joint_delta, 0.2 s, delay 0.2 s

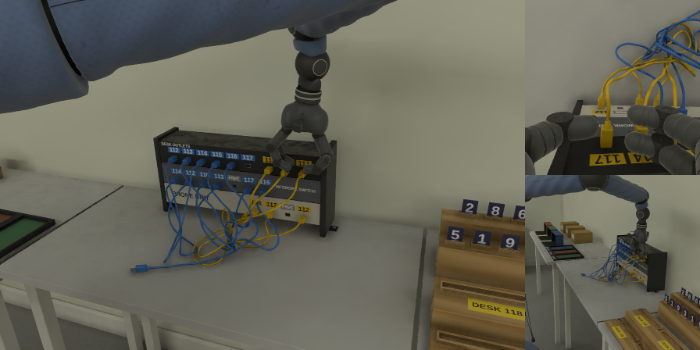R joints 111 56 -122 96 -68 15 43, 777 -451 207, 2 14 -99, 6 99 14, 27, tips 0 -26 158, 15 24 160, -15 24 160. Torso joints 718. Base. Camera -197 -680 624, 87 29 -39, 30 -95 -4

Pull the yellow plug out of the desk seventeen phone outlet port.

R479489500479517489494494t500505499i500496500m500496499 B500500500
